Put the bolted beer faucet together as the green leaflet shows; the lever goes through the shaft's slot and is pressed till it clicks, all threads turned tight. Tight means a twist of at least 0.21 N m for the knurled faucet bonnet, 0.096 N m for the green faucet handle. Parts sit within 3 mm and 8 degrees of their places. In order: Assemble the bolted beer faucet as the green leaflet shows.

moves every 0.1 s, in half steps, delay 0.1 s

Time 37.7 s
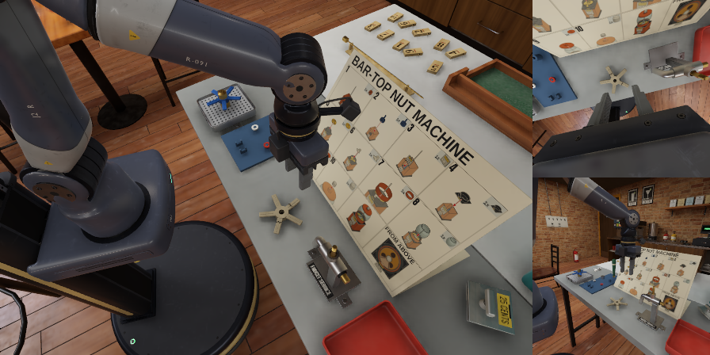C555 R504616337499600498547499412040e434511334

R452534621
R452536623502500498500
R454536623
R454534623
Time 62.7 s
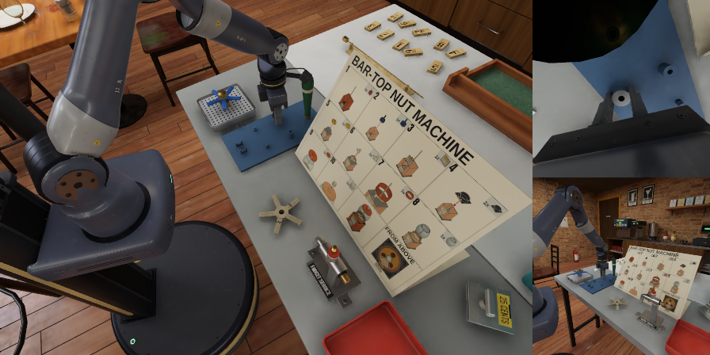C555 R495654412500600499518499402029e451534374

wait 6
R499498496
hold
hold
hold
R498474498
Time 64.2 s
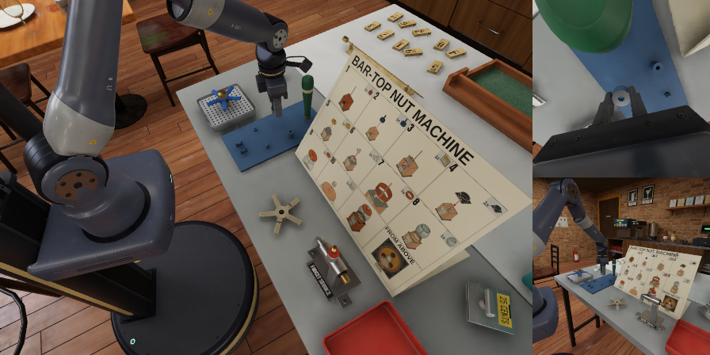C555 R495641410500600500523500403028e447527369

R514442423500456502500
R519454400500442502500
R522460383500432500500
R523464377500428500500
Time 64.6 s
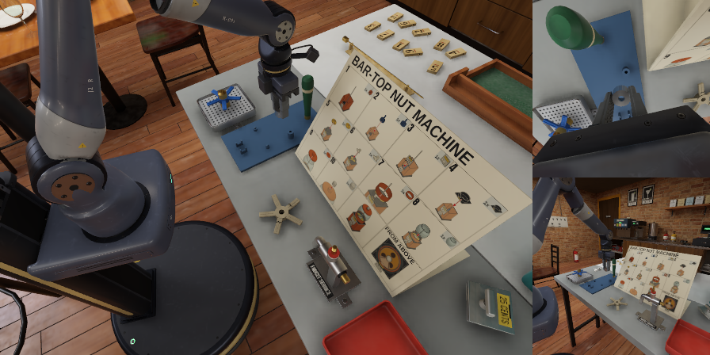C555 R500631389500600500560500420028e443520355

R525466375500424500500
R525466375500424500500
R523466377500426500500
R525464375500424500500
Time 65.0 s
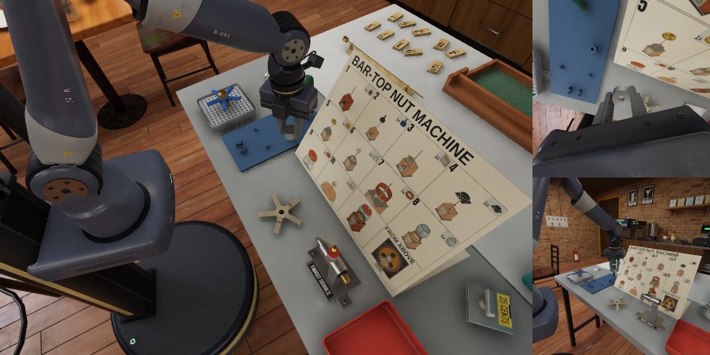C555 R505623362500600501594500465028e440515342

R525466377498426500500
R525466377498426500500
R525466377500426500500
R525466377500426500500
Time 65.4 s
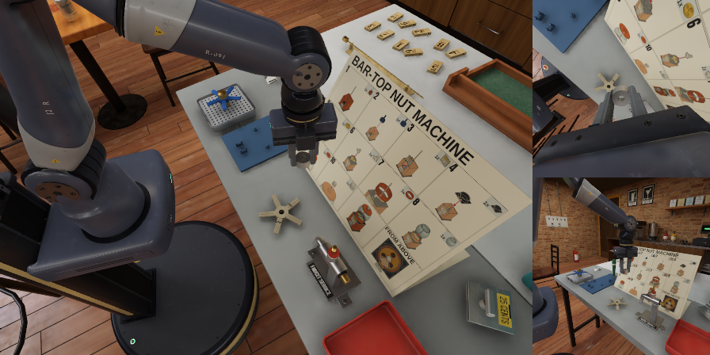C555 R511616336500600501598500520028e439514332

R525466377500426500500
R525466379500426500500
R522470385500430498500
R519478402500440498500
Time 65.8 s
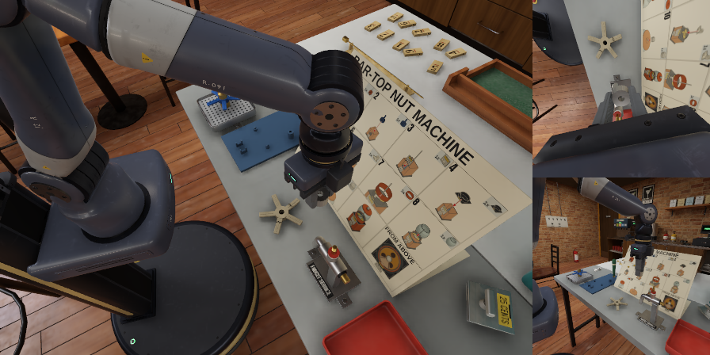C555 R516609310500600501574499568028e441515323

R516488419498450500500
R514504437498460500500
R509516456500474500500
R504520477500486500500
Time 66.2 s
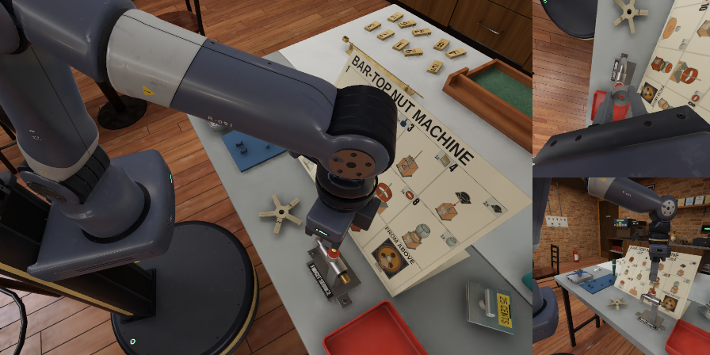C555 R520610296500600500550500586028e445518317

R499520492
R498512500
R498504500
hold
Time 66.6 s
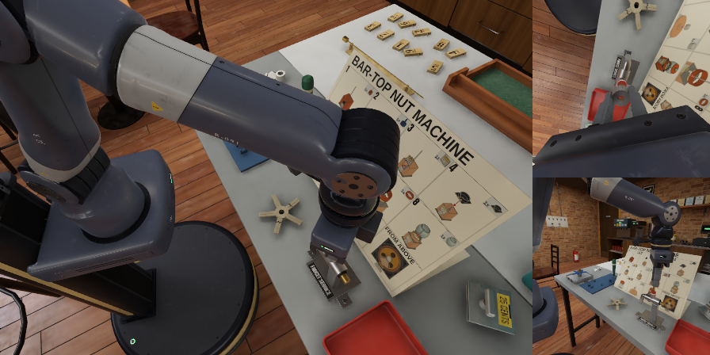C555 R520612295499600500549500587028e447519316

hold
hold
hold
hold
R498500502
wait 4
R500500500
R500504502
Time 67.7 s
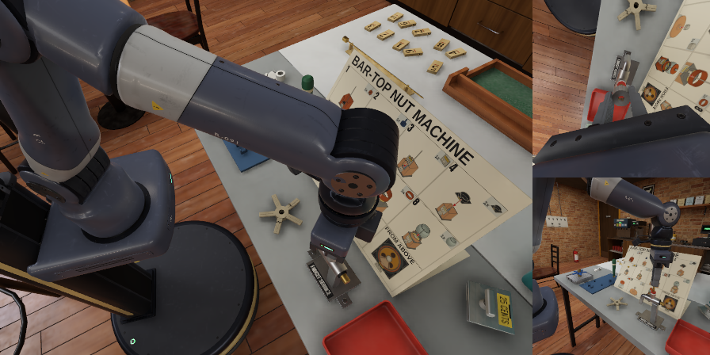C555 R520613295500600500549500587028e447519316

R498508502
R498510500
R498508498
R498508498
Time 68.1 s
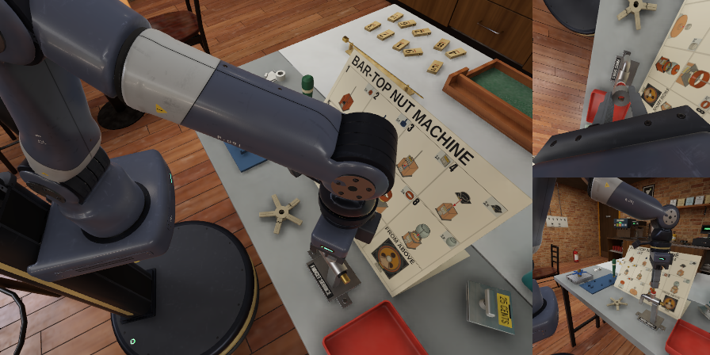C555 R520615295499600500549500587028e448519316

R498508500
R498510500
R498510500
R498510500
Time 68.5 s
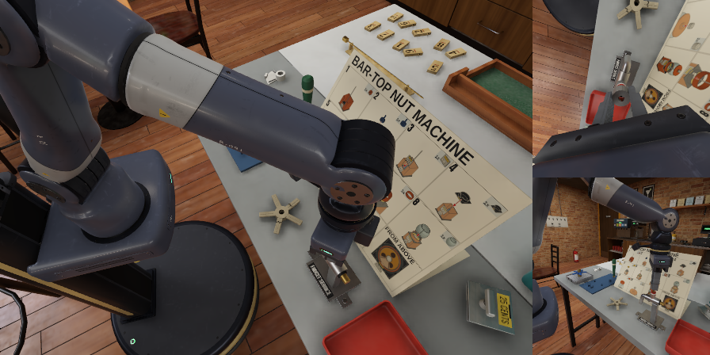C555 R520617295500600500549500587028e448520316

R498508500
R498508500
R500510500
R500510500
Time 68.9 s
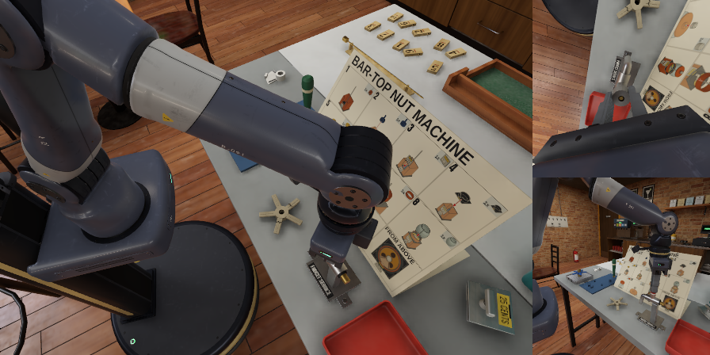C555 R520619295500600500549500587028e449520316

R498508500
R498508500
R498508500
R498510500
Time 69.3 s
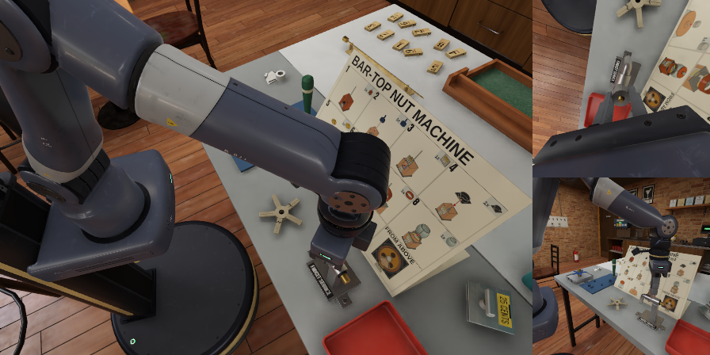C555 R520622295499600500549500587028e450521315

R498510500
R498510500
R500508500
R498498500
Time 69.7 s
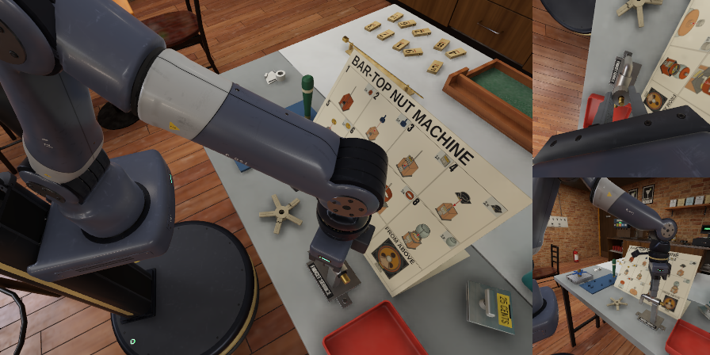C555 R520623295500600500549500587028e451522315

hold
hold
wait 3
R500500500500546500500
R500500500498592498500
